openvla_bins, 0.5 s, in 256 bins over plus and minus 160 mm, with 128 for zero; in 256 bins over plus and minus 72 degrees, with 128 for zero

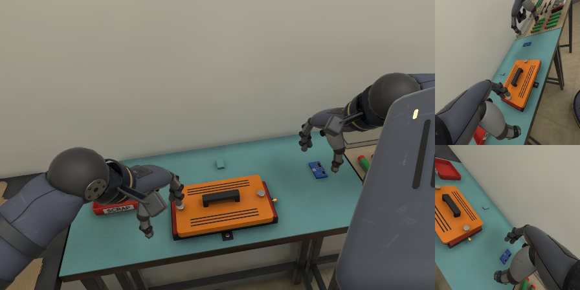R 221 21 689, 6 76 65, -49 -54 68, 69, tips 15 4 124, 24 86 126, 6 89 125, -10 40 66, -21 39 60. L -102 128 599, 6 76 65, -47 60 -65, 69, tips 15 -4 124, 24 -86 126, 6 -89 125, -10 -40 66, -21 -38 60. Base. Camera 608, -6 -76 -65

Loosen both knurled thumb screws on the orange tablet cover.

97 145 134 131 162 158 84 128 141 128 128 118 128 128 119 128 128 128 128 128 128 128 132 126 155 132 175 168 84 128 115 128 128 138 128 128 137 128 128 128 128 128 128 128 128 128 128
